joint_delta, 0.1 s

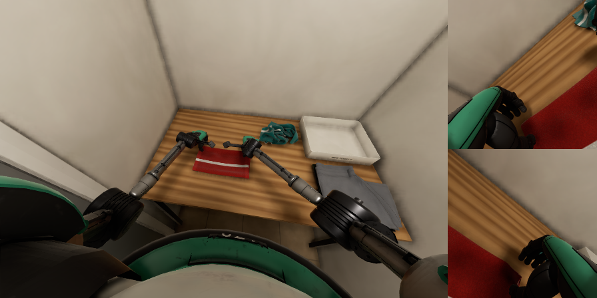R joints 36 7 -57 58 -4 -48 60, 591 -26 68, 11 1 -99, 99 -1 11, 44, tips 15 18 124, 21 76 125, 4 77 125, -13 77 122, -27 79 110. L joints 21 15 -22 67 11 -39 14, 595 201 64, 10 1 -99, -99 8 -10, 41, tips 15 -19 125, 21 -75 126, 4 -75 125, -13 -76 121, -28 -78 109. Torso joints 456. Base. Head 9 52. Camera 104 12 709, 60 9 -80, 15 -99 0

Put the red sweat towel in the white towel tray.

R488509498532507479492509t500494500i500506500m500506500r500506500l500506500 L493524479529532477491508t500506500i500494500m500495500r500495500l500495500 B500500500
